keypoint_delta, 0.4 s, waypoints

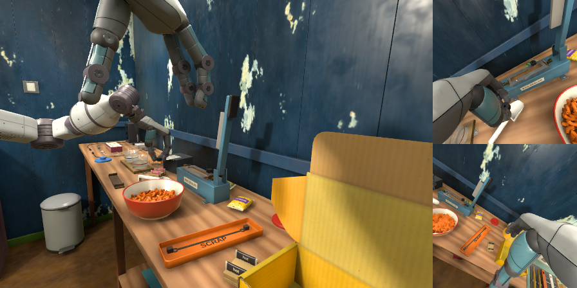R -92 -14 304, 0 100 0, 81 0 59, 119, tips 21 -14 152, 30 130 154, 6 130 155. L -231 211 848, 0 100 -2, -72 -1 -69, 13, tips 22 -41 153, 34 -75 154, 9 -74 154. Base. Camera 345, 0 18 98, 100 -2 0

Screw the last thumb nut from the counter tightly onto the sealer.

R500500500499499500499499500t500500500 L594503520512500508488500495t502481494i498510497m499509496 B500500500
